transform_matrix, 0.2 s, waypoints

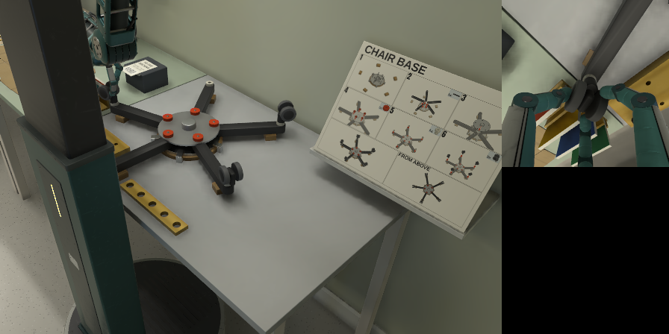R 203 399 884, -3 0 -100, -95 -31 3, 48, tips 0 -30 150, 29 17 151, -29 17 151. Base. Camera -444 -884 1640, 57 55 -61, 71 -70 4
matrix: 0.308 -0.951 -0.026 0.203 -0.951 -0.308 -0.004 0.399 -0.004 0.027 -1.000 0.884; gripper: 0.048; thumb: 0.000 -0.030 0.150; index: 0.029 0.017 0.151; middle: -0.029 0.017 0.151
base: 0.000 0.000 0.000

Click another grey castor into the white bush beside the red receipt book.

matrix: 0.308 -0.951 -0.036 0.203 -0.951 -0.308 -0.019 0.396 0.007 0.040 -0.999 0.878; gripper: 0.032; thumb: 0.000 -0.003 0.137; index: -0.008 -0.005 0.128; middle: 0.008 -0.004 0.128
